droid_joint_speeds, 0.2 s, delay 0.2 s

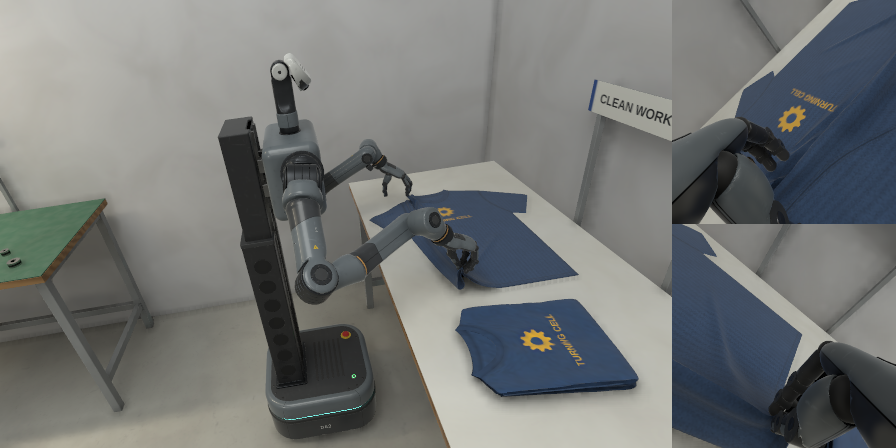R joints -8 60 -14 129 26 -61 44, 503 -303 896, 8 1 -100, 100 2 8, 0, tips 15 38 123, 24 50 125, 6 51 124, -13 48 121. L joints -13 13 -7 138 14 -84 1, 439 243 887, 1 -1 -100, -98 21 -1, 72, tips 16 -3 123, 28 -91 124, 6 -91 125, -17 -92 121. Torso joints 661. Base. Camera 88 -1242 1655, 5 86 -51, 99 -12 -11

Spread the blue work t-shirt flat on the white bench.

[0.00, 0.00, 0.00, 0.00, 0.00, 0.00, 0.00, 1.00, 0.000, 0.000, 0.000, 0.000, 0.000, 0.000, 0.000, 0.000, 0.000, 0.000, 0.000, 0.000, 0.19, -0.03, 0.12, -0.25, -0.10, 0.01, 0.17, 0.25, 0.000, 0.000, 0.000, 0.000, 0.000, 0.000, 0.000, 0.000, 0.000, 0.000, 0.000, 0.000, -0.001, 0.000, 0.000, 0.00]
